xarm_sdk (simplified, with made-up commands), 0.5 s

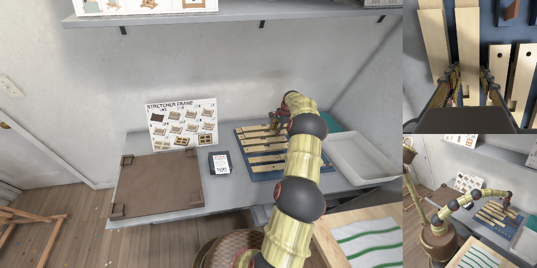R 762 -313 833, -1 0 -100, -99 -13 1, 39. Base. Camera 59 187 1615, 66 0 -75, -1 -100 0
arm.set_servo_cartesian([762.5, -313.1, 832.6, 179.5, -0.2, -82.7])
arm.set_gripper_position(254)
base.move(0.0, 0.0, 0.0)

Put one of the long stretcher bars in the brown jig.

arm.set_servo_cartesian([762.6, -313.1, 884.2, 179.4, -0.1, -82.7])
arm.set_gripper_position(8)
base.move(0.2, 0.0, 0.0)
